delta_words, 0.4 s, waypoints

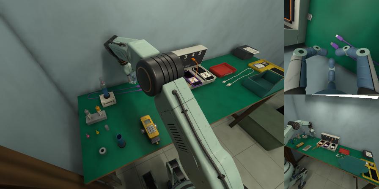R -33 486 567, 40 91 9, -89 42 -19, 23, tips 0 -19 133, 17 9 132, -17 10 133. Base. Camera 558, 0 75 67, 100 0 0

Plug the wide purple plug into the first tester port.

R left 2 down 19 away 1 ccw 1 open 1t500500500i500500501m500500500 B500500500
